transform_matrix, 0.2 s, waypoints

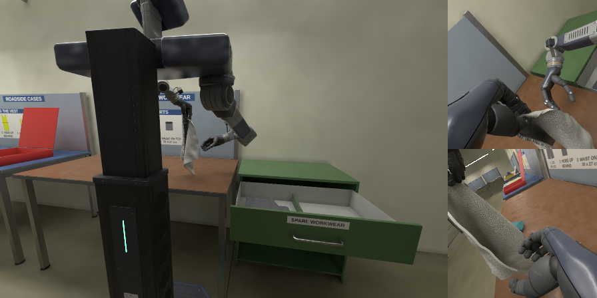R 503 -57 1014, -76 45 -47, 51 86 0, 44, tips 15 17 124, 21 76 125, 4 76 125, -13 77 122, -27 79 109. L 456 41 1188, 17 -10 -98, -84 50 -20, 0, tips 15 -38 126, 21 -53 126, 4 -53 125, -13 -47 121, -28 -49 109. Base. Camera -540 -328 1199, 97 14 -18, 15 -99 1
right matrix: -0.406 0.507 -0.760 0.503 0.238 0.862 0.447 -0.057 0.882 0.000 -0.471 1.014; gripper: 0.044; thumb: 0.015 0.017 0.124; index: 0.021 0.076 0.125; middle: 0.004 0.076 0.125; ring: -0.013 0.077 0.122; little: -0.027 0.079 0.109
left matrix: -0.509 -0.844 0.170 0.456 -0.861 0.499 -0.097 0.041 -0.003 -0.196 -0.981 1.188; gripper: 0.000; thumb: 0.015 -0.038 0.126; index: 0.021 -0.053 0.126; middle: 0.004 -0.053 0.125; ring: -0.013 -0.047 0.121; little: -0.028 -0.049 0.109
base: 0.000 0.000 0.000

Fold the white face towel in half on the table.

right matrix: -0.406 0.507 -0.761 0.504 0.239 0.862 0.447 -0.057 0.882 0.000 -0.471 1.014; middle: 0.004 0.075 0.125; little: -0.027 0.078 0.109
left matrix: -0.510 -0.843 0.171 0.456 -0.860 0.501 -0.096 0.041 -0.004 -0.196 -0.981 1.188; thumb: 0.020 -0.080 0.103; index: 0.019 -0.028 0.115; middle: 0.005 -0.043 0.120; ring: -0.013 -0.047 0.122
